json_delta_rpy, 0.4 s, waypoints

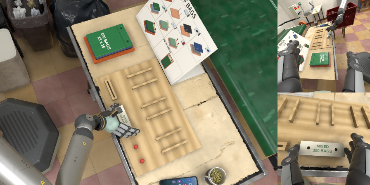R 539 -384 817, 73 -14 -67, -7 -99 13, 126, tips 0 -77 143, 23 79 144, 0 78 144, -23 66 146. L 566 138 1129, 2 -91 -41, -93 14 -35, 126, tips 0 76 145, 23 -74 147, 0 -74 147, -23 -74 147. Base. Camera 281 -617 2013, 29 24 -93, 82 -56 12

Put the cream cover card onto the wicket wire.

{"right": {"position": {"x": 0.1, "y": 0.1, "z": 5.7}, "grip": 0.97, "thumb": {"thumb_x": 0.0, "thumb_y": 5.1, "thumb_z": 1.3}, "index": {"index_x": 0.0, "index_y": 0.4, "index_z": -0.3}, "middle": {"middle_x": 0.0, "middle_y": -0.3, "middle_z": 0.1}, "ring": {"ring_x": 0.0, "ring_y": -11.7, "ring_z": 2.8}}, "left": {"position": {"x": 0.1, "y": 0.1, "z": -0.1}, "rotation": {"roll": 0.0, "pitch": -0.1, "yaw": 0.0}}, "base": {"forward": -0.1, "left": 0.1, "turn_left": 0.0}}
